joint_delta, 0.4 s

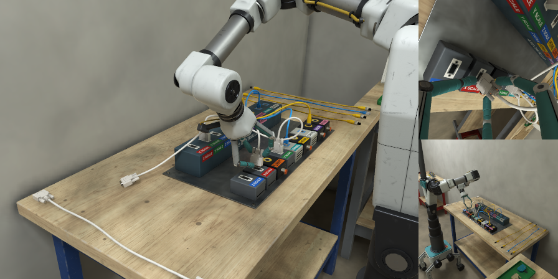R joints 108 19 -124 110 -87 97 -6, 387 -182 90, 0 -63 -78, 3 -78 63, 36, tips 0 -29 200, 20 10 201, -20 9 201. Torso joints 375. Base. Camera -21 609 532, 53 -74 -41, -82 -58 0

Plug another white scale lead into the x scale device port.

R473429473457502546532485t500500499i488498497m512499497 B500500500
